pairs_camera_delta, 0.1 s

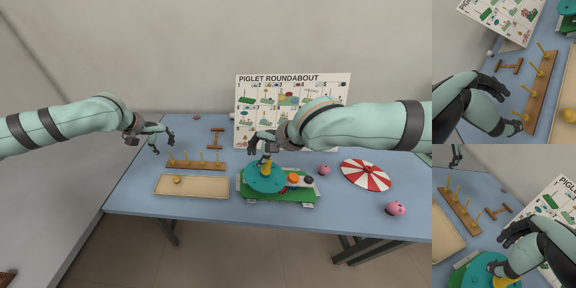R 112 38 433, -19 76 62, -23 -65 72, 33, tips 12 17 105, 20 62 105, 5 62 105. L -175 10 517, 6 75 66, -61 55 -57, 41, tips 12 -13 104, 20 -66 105, 6 -66 105. Base. Head 11 26. Camera 471, -5 -75 -66

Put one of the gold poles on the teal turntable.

R: position x=-46 y=+2 z=+18 rotation rx=+0.8 ry=+1.1 rz=-5.1 thumb thumb_x=+0 thumb_y=+0 thumb_z=+0 index index_x=+0 index_y=+0 index_z=+0 middle middle_x=+0 middle_y=+0 middle_z=+0 | L: position x=+0 y=+0 z=+0 grip=+1 thumb thumb_x=+0 thumb_y=+0 thumb_z=+0 index index_x=+0 index_y=+0 index_z=+0 middle middle_x=+0 middle_y=+0 middle_z=+0 | base forward=+0 left=+0 turn_left=+0.0
